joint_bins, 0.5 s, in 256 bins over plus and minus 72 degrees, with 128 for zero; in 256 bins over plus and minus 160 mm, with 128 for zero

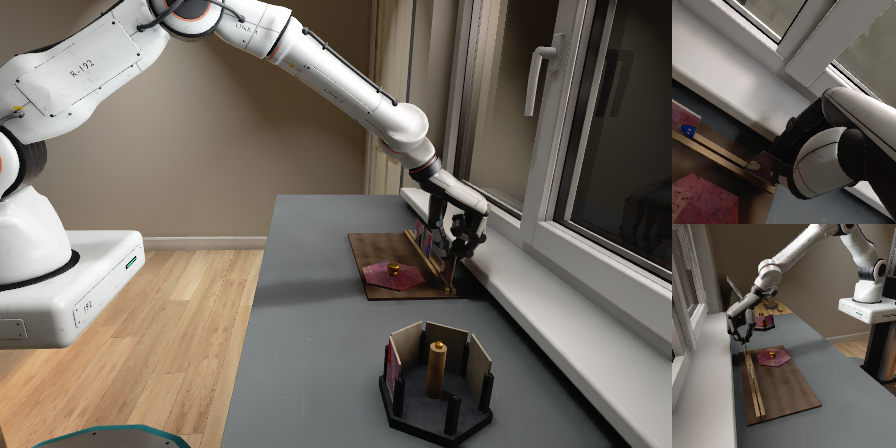R joints -15 47 76 -30 26 26, 826 185 812, 0 0 -100, 100 0 0, 0, tips 22 56 176, 34 75 178, 9 77 177, -14 58 83, -30 58 75. Torso joints 460. Base. Camera 511 -611 1145, 7 94 -32, 100 -7 2

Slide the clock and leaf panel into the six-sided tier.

132 114 129 144 141 98 0 128 128 128 128 128 128 128 128 128 127 130 126 128 129 126 128 128 128 128
